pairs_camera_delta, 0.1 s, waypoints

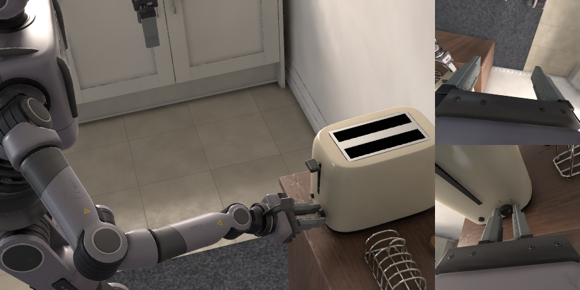R 211 152 1561, 86 -1 50, 29 82 -49, 22. L -147 -247 1538, 9 76 65, -23 -62 75, 94. Camera 1185, -9 -76 -65

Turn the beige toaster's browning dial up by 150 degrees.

R: position x=+0 y=+0 z=+0 rotation rx=+5.4 ry=-1.5 rz=+1.0 grip=-8 | L: position x=+0 y=+0 z=+0
